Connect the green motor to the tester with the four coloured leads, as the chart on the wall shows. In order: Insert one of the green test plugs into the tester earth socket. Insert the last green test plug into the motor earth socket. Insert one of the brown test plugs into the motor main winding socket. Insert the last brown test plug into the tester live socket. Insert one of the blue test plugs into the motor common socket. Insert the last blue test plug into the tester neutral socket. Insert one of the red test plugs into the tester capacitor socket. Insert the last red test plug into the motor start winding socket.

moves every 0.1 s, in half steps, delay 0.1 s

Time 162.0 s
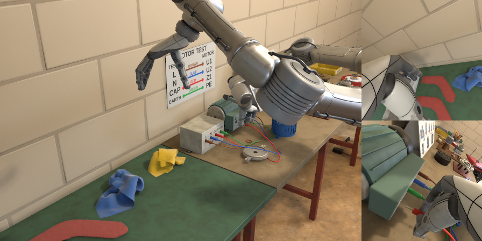C524 R577689663491599508565500576000t518542621i519562623m507548568r489546560e638595650 L487576492500600500600500492104t509510633i525388635m506387635r489387631e552557418

Rt502531483
Rt502531483
Rt502531483
Rt502531483
R504500501t502531483
Rt502531483
R504498501t502531483
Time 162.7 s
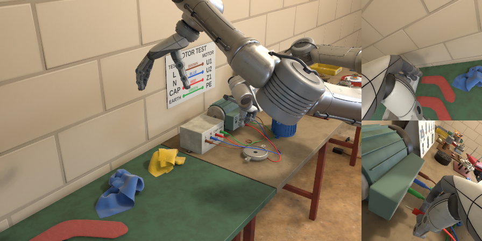C524 R577689663490599508565500576000t518542621i519562623m507548568r489546560e638595650 L487576492500600500600500492104t509510633i525388635m506387635r489387631e552557418

Rt502531483
Rt502531483i507469477
R501498502t502531483
R498498506t502531483
R494498507t502531483
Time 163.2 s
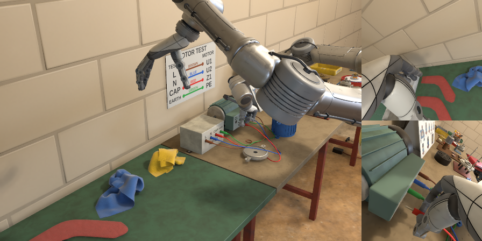C524 R577689663490599508565500576000t518542621i519562623m507548568r489546560e638595650 L487576492500600500600500492104t509510633i525388635m506387635r489387631e552557418

R494498507498502499500t502531483
R494498507t502531483
R494498507500500500500t502531483
R494498507t502531483
